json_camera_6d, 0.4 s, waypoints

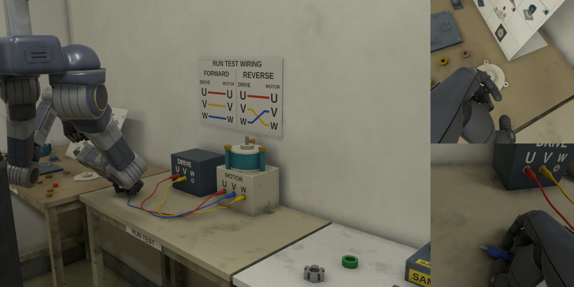R -328 187 1623, -2 77 64, 100 -5 8, 13, tips 17 27 106, 17 66 108, 7 44 74, -10 41 66, -21 39 60. L -494 -14 1693, 66 72 23, 49 -17 -86, 13, tips 17 -27 106, 17 -67 108, 6 -44 74, -10 -40 66, -21 -39 60. Base. Camera 1299, -3 -97 -22
{"right": {"position": [-0.328, 0.187, 1.623], "rotation": [-0.096, -0.637, 0.765, 0.995, -0.050, 0.084], "gripper": 0.013, "thumb": [0.017, 0.027, 0.106], "index": [0.017, 0.066, 0.108], "middle": [0.007, 0.044, 0.074], "ring": [-0.010, 0.041, 0.066], "little": [-0.021, 0.039, 0.060]}, "left": {"position": [-0.494, -0.014, 1.693], "rotation": [0.575, -0.674, 0.464, 0.489, -0.172, -0.855], "gripper": 0.013, "thumb": [0.017, -0.027, 0.106], "index": [0.017, -0.067, 0.108], "middle": [0.006, -0.044, 0.074], "ring": [-0.010, -0.040, 0.066], "little": [-0.021, -0.039, 0.060]}, "base": [0.000, 0.000, 0.000]}

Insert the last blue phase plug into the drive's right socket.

{"right": {"position": [-0.328, 0.196, 1.625], "rotation": [-0.094, -0.633, 0.768, 0.995, -0.042, 0.087], "gripper": 0.012, "thumb": [0.017, 0.029, 0.107], "index": [0.018, 0.065, 0.108], "middle": [0.007, 0.044, 0.074], "ring": [-0.010, 0.041, 0.065], "little": [-0.022, 0.040, 0.059]}, "left": {"position": [-0.494, -0.014, 1.692], "rotation": [0.572, -0.671, 0.473, 0.495, -0.177, -0.850], "gripper": 0.013, "thumb": [0.017, -0.027, 0.106], "index": [0.017, -0.068, 0.108], "middle": [0.006, -0.043, 0.074], "ring": [-0.010, -0.040, 0.066], "little": [-0.021, -0.039, 0.060]}, "base": [0.000, 0.000, 0.000]}
